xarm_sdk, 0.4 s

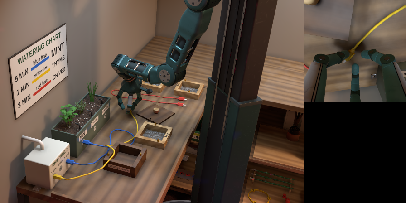R 201 -328 31, 10 -1 -99, 98 17 10, 31, tips 0 -24 153, 21 12 152, -21 12 153. Base. Camera 838 1218 1042, -38 -78 -50, -91 41 6
arm.set_servo_cartesian([201.1, -328.2, 31.2, 174.4, 1.4, 99.6])
arm.set_gripper_position(180)
arm.move_thumb(0.0, -23.9, 152.6)
arm.move_index(20.7, 12.0, 152.2)
arm.move_middle(-20.7, 11.9, 152.8)
base.move(0.0, 0.0, 0.0)

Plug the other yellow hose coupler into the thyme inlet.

arm.set_servo_cartesian([184.5, -307.2, 39.2, 175.2, 12.5, 91.8])
arm.set_gripper_position(76)
arm.move_thumb(0.0, -13.2, 149.3)
arm.move_index(9.2, 5.9, 148.0)
arm.move_middle(-8.3, 4.4, 147.9)
base.move(0.1, 0.0, 0.0)
